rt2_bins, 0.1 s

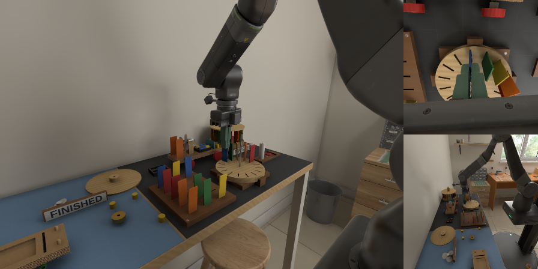R 552 -134 894, 0 0 -100, 12 -99 0, 2. Base. Camera 93 339 1117, 75 -60 -28, -63 -78 0

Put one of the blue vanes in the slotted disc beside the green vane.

0 128 128 128 128 128 128 255 128 128 128
